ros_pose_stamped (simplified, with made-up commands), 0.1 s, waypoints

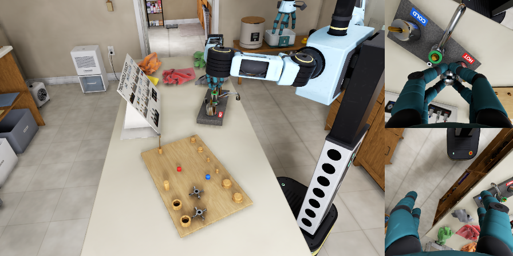R 363 -193 368, 0 0 -100, 0 100 0, 112, tips 19 -66 131, 19 66 131, -19 66 131, -19 -66 131. L 482 200 160, -1 1 -100, -94 35 1, 0, tips 20 6 130, 19 -9 130, -19 -12 131, -19 13 131. Base. Camera -259 1073 767, 58 -55 -61, -71 -70 -4
right_pose: {position: {x: 0.3632, y: -0.1930, z: 0.3681}, orientation: {x: 0.000, y: -1.000, z: 0.000, w: 0.001}}
right_gripper: {position: 0.1117}
right_thumb: {thumb_x: 0.0186, thumb_y: -0.0659, thumb_z: 0.1311}
right_index: {index_x: 0.0186, index_y: 0.0657, index_z: 0.1312}
right_middle: {middle_x: -0.0186, middle_y: 0.0657, middle_z: 0.1312}
right_ring: {ring_x: -0.0186, ring_y: -0.0657, ring_z: 0.1312}
left_pose: {position: {x: 0.4819, y: 0.2003, z: 0.1598}, orientation: {x: 0.572, y: -0.821, z: -0.006, w: 0.001}}
left_gripper: {position: 0.0000}
left_thumb: {thumb_x: 0.0198, thumb_y: 0.0065, thumb_z: 0.1299}
left_index: {index_x: 0.0186, index_y: -0.0090, index_z: 0.1301}
left_middle: {middle_x: -0.0186, middle_y: -0.0123, middle_z: 0.1307}
left_ring: {ring_x: -0.0186, ring_y: 0.0126, ring_z: 0.1308}
base: {forward: 0.0000, left: 0.0000, turn_left: 0.000}

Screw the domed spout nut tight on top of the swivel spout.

right_pose: {position: {x: 0.3627, y: -0.1925, z: 0.3685}, orientation: {x: 0.000, y: -1.000, z: -0.001, w: 0.000}}
left_pose: {position: {x: 0.5036, y: 0.1737, z: 0.1548}, orientation: {x: 0.551, y: -0.835, z: 0.003, w: 0.000}}
left_thumb: {thumb_x: 0.0188, thumb_y: 0.0012, thumb_z: 0.1277}
left_index: {index_x: 0.0186, index_y: 0.0018, index_z: 0.1251}
left_middle: {middle_x: -0.0186, middle_y: -0.0005, middle_z: 0.1257}
left_ring: {ring_x: -0.0186, ring_y: -0.0001, ring_z: 0.1257}
base: {forward: 0.0001, left: -0.0002, turn_left: 0.000}
